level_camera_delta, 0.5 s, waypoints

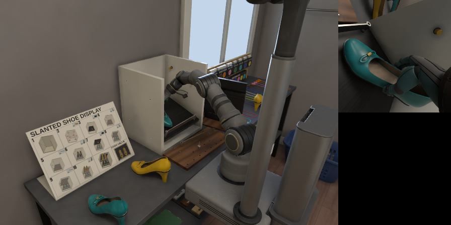R -56 582 1216, -40 85 35, -66 0 -75, 49, tips 12 9 105, 20 71 105, 5 69 105. Base. Camera 773, 1 45 89, 100 -2 0

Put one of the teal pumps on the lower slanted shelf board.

R511516489500499500485t502526495i499486499m499488497 B500500500
